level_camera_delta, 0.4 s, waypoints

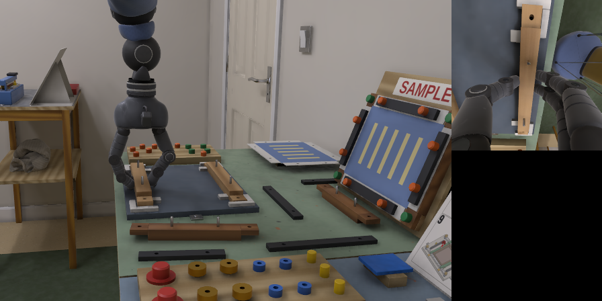R -174 298 989, -2 100 1, -97 -1 -24, 24, tips 0 -24 176, 15 23 178, -15 23 178. Base. Camera 339, 1 23 97, 100 -3 0

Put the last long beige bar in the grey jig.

R494502502500500500486t500516494i500488496m500486495 B500500500
